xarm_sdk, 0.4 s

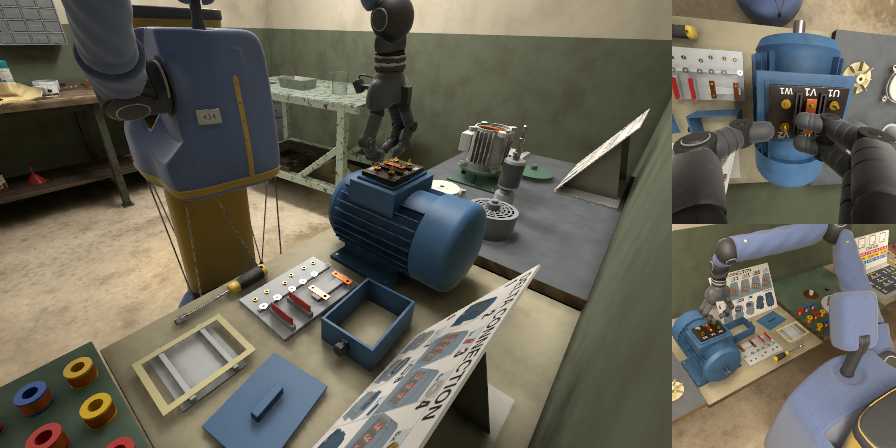R 683 136 291, -2 10 -100, -11 99 10, 23, tips 0 -23 159, 15 22 160, -15 22 160. Camera 1155 -418 534, -65 57 -51, 65 76 2
arm.set_servo_cartesian([683.0, 135.8, 290.5, 174.4, -0.2, -173.4])
arm.set_gripper_position(129)
arm.move_thumb(0.0, -23.2, 158.6)
arm.move_index(15.2, 22.3, 160.1)
arm.move_middle(-15.2, 22.4, 160.3)

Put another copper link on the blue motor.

arm.set_servo_cartesian([694.4, 47.7, 248.3, 176.4, -0.4, -173.5])
arm.set_gripper_position(134)
arm.move_thumb(0.0, -23.6, 158.6)
arm.move_index(15.2, 23.1, 160.1)
arm.move_middle(-15.2, 22.3, 160.4)
